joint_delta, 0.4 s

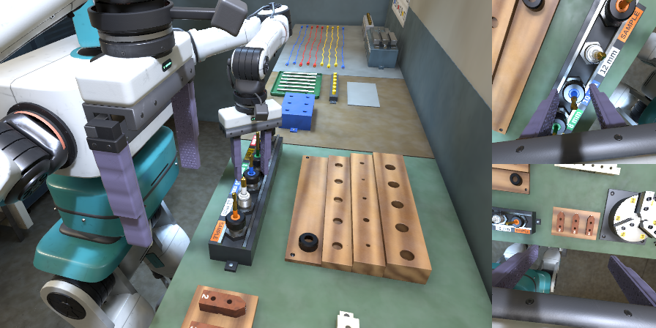R joints 140 57 -95 113 -48 112 -117, 307 -256 327, 0 0 -100, 0 -100 0, 128. L joints 101 36 -92 128 -80 88 -141, 316 105 102, 0 0 -100, -80 -60 0, 55. Torso joints 343. Base. Camera 479 -535 581, -22 79 -57, 97 25 -2

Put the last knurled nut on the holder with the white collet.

L572499547470599542617500 B500500500
